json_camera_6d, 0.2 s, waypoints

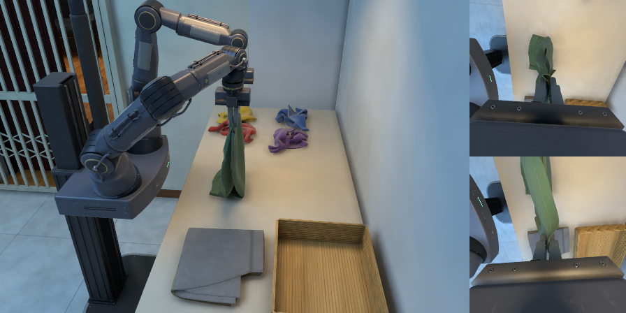R -5 -113 1323, 1 85 52, 99 6 -11, 5. L 14 -215 1490, 1 85 52, 99 5 -11, 6. Base. Camera 973, -1 -85 -52
{"right": {"position": [-0.005, -0.113, 1.323], "rotation": [0.119, -0.521, 0.845, 0.993, 0.057, -0.105], "gripper": 0.005}, "left": {"position": [0.014, -0.215, 1.490], "rotation": [0.118, -0.520, 0.846, 0.993, 0.052, -0.106], "gripper": 0.006}, "base": [0.000, 0.000, 0.000]}

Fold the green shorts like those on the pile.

{"right": {"position": [0.034, -0.077, 1.339], "rotation": [0.124, -0.518, 0.846, 0.992, 0.057, -0.111], "gripper": 0.000}, "left": {"position": [0.054, -0.180, 1.506], "rotation": [0.123, -0.521, 0.845, 0.992, 0.052, -0.113], "gripper": 0.005}, "base": [0.000, 0.000, 0.000]}
